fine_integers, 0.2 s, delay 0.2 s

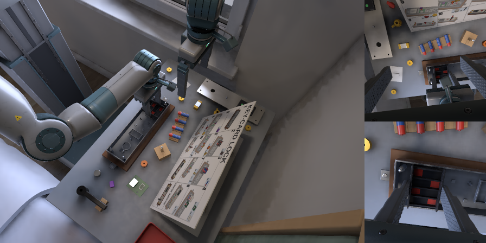R 391 95 61, 0 0 -100, 0 -100 0, 57. L 529 145 297, 0 0 -100, 0 -100 0, 128. Base. Camera 704 -260 852, -20 41 -89, 85 52 5
39138,9483,6080,-31392,39,22,5682,52902,14474,29706,31409,-1,-31,12800,0,0,0

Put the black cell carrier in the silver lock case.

39123,9469,4146,-31389,32,25,4793,52903,14469,29702,31421,0,-24,12800,8,0,0
